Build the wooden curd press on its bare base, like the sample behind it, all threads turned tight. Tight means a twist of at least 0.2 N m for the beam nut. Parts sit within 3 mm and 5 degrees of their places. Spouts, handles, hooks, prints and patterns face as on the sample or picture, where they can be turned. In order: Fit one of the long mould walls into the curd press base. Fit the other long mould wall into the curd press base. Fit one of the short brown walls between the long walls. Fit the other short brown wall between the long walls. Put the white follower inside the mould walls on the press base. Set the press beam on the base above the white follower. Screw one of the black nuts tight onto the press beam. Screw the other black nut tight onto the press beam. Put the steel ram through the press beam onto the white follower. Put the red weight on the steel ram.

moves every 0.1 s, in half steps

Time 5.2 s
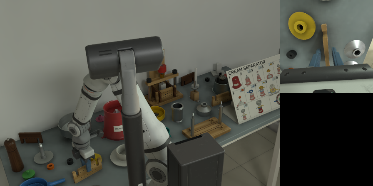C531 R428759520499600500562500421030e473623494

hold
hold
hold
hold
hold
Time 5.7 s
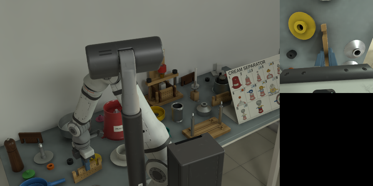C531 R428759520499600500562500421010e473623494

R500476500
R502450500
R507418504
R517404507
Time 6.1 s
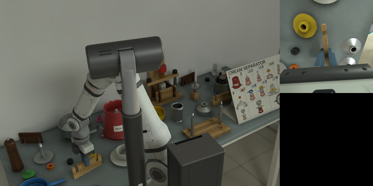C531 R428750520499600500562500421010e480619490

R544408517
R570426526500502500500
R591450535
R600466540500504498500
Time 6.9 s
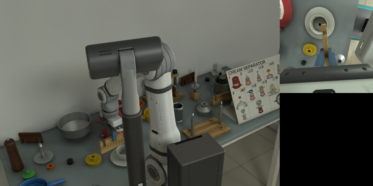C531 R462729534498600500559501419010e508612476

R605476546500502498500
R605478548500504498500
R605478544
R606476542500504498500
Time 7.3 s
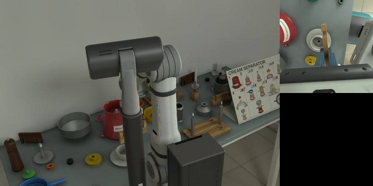C531 R483725543498600500558501418010e512612471

R608476540
R608476542
R608476542501502496500
R605476544501504496500
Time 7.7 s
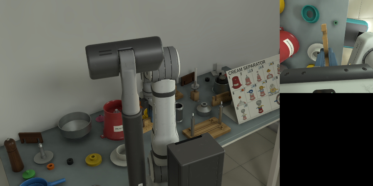C531 R505719551499600500556501417010e512612471

R605476544500504498500
R607478544
R609480544500502498500
R609484544500504498500
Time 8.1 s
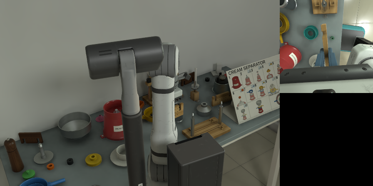C531 R527715559499600500555501416010e513612478

R609488546500504498500
R609494546
R609504546500502498500
R607518546500504498500
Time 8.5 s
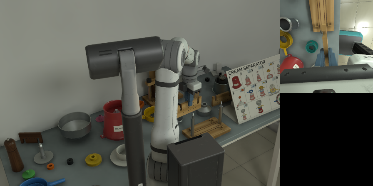C531 R549713568499600500553501415010e519614489

R598540542
R586564538500502498500
R571586531500502498500
R558598526
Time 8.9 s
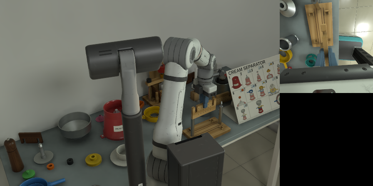C531 R567724575500600500551500414010e529619503

R545606519
R532602513
R519586508
R507562504
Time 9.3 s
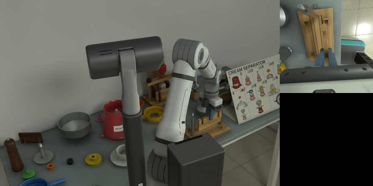C531 R574744578500600500551500414010e537626515

R502532500
hold
R500500500
hold
hold
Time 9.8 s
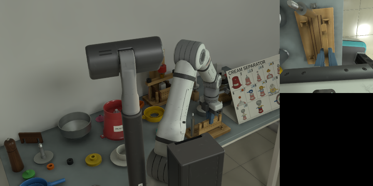C531 R574749578500600500551500414010e539627518

R506502499500502500500
R513504498
R513510498
R508512500
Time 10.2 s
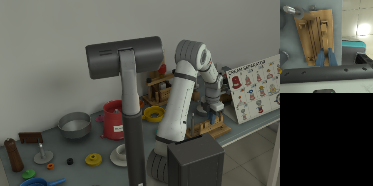C531 R576750578500600500550500413010e540628518

R502516500
R502516500
R500518500
R500516500
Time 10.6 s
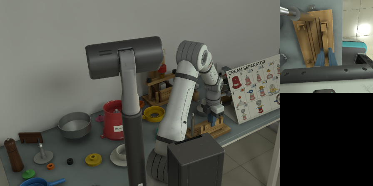C531 R576753578500600500550500413010e541630520

R500512500
hold
hold
R500500500
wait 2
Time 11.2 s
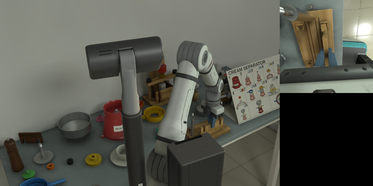C531 R576754578500600500550500413010e541630520

hold
R500500500500500500514
hold
hold
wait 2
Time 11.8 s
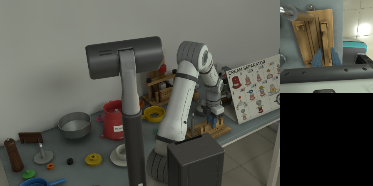C531 R576754578500600500550500413023e541630521

hold
R500492500
R500472500
R500444502
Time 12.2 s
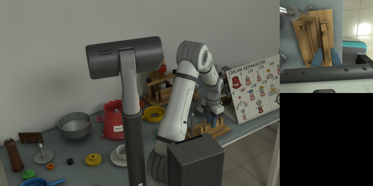C531 R576752578500600500550500413024e541629519

R502418509
R508402520500500498500
R515400538501502494500
R520404555502502490500
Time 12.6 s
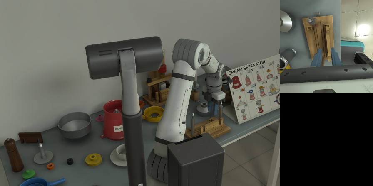C531 R577736581501600501550500413024e537625514

R523414568502500488500
R526418575502500488500
R529422577502502488500
R529424581502502488500
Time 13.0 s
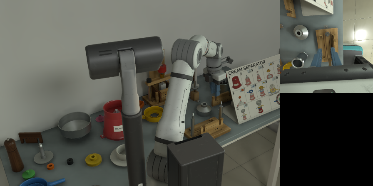C531 R583716597510599502549497413024e536626517

R528426583503500486500
R530426584503500486500
R531426582503502486500
R530426584503502486500
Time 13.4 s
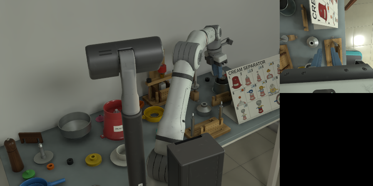C531 R589701613519598503548494412024e538633527

R530428586503500486500
R530440586503500486500
R530468584503502484500
R529498581503502484500
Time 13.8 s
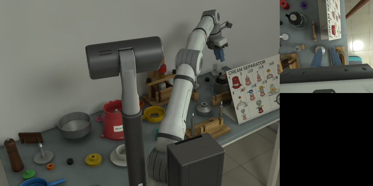C531 R595689630528596505546491412024e542649543

R525540568503500486500
R522580555502500490500
R518600544503500495500
R516606542503500496500
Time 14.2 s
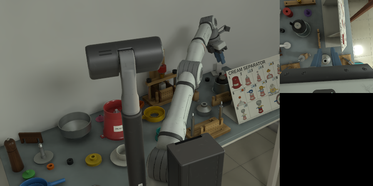C531 R599699641535594506545489411024e544666554

R513608535501500496500
R509610528501500496500
R506610520501500496500
R507608516
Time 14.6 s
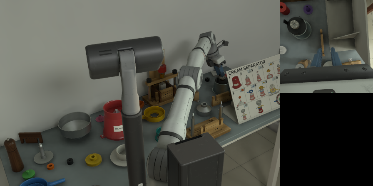C531 R601722648537593506545488411024e545674558

R505608513502500498500
R504604511
R501582506500500498500
R501560504
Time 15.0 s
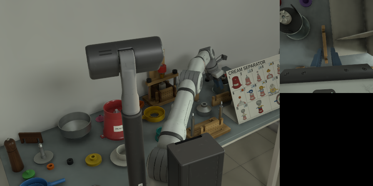C531 R602745650538592506544488411024e546680560

R500532502
hold
hold
R500498500
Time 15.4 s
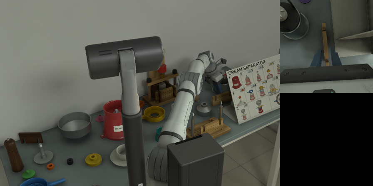C531 R602749650539592506544488411024e546682561

hold
R500506498500498500500
R502520498
R502532498502498500500
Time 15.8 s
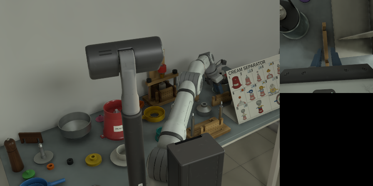C531 R602751650539592507545488411024e546681560

R502538498
R500532498
R500530498
R500522500
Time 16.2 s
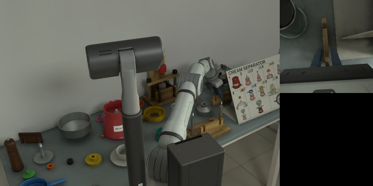C531 R602759650538592508545489412024e546683561

R500512500
hold
hold
R500498500500500500476
hold
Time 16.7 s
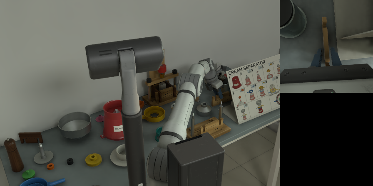C531 R602759650538592508545489412024e547684561

hold
hold
hold
hold
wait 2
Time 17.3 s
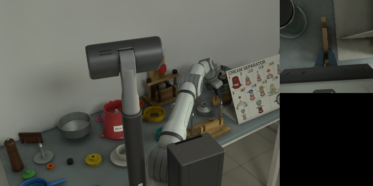C531 R602759650538592508545489412010e547684561

R500476500
R500450500
R500416500
R500400498
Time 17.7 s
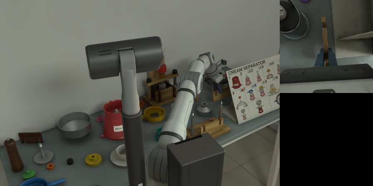C531 R602751650538592508545489412009e546680560

R498386498
R497386493
R494386489
R489386482
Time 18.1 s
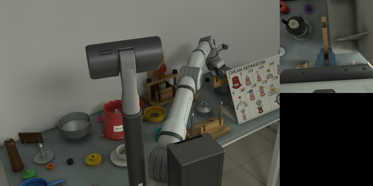C531 R602725649538592508545489412009e545673558

R484388476
R481390472502500500500
R478392467
R476392465502498502500
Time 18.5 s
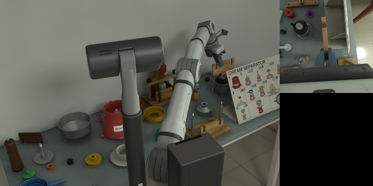C531 R598702643538592509546490412009e542661552

R476394465
R477396463
R470402455502500500500
R464416446504498501500
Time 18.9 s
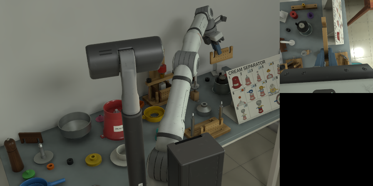C531 R592682635537592510547491412009e539650545

R456448432504498503500
R449480420504498503500
R444506413504498503500
R442520411504498503500
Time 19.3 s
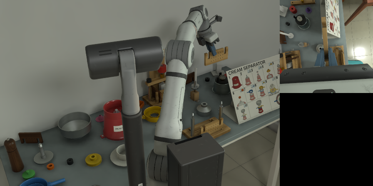C531 R582678619536592514548495413009e531630525

R452550425504498503500
R461582441
R469600453502500502500
R470602455502500502500
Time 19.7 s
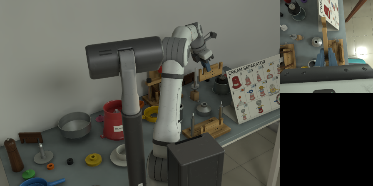C531 R574692608535592516549497413009e525621511

R470600455502498502500
R470602455502498502500
R472602456502498502500
R472602456
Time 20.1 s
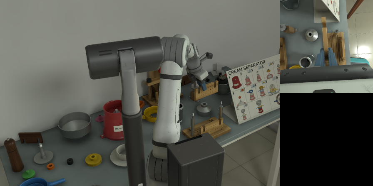C531 R569713599533593518550499413009e523619507

R473604462502500502500
R478606469
R486606479
R493602486502498500500
